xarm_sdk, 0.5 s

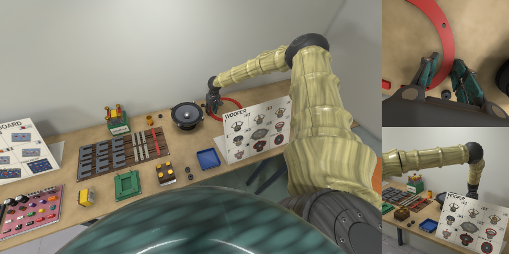R 815 -415 24, 0 0 -100, -2 100 0, 40. Base. Head -19 52. Camera 122 -26 845, 58 -20 -79, -33 -94 0
arm.set_servo_cartesian([815.4, -415.2, 24.3, 180.0, 0.2, -178.7])
arm.set_gripper_position(304)
base.move(0.0, 0.0, 0.0)
head.move(-19.1, 52.0)

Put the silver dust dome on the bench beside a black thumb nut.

arm.set_servo_cartesian([814.5, -413.8, 119.9, 180.0, 0.2, -178.7])
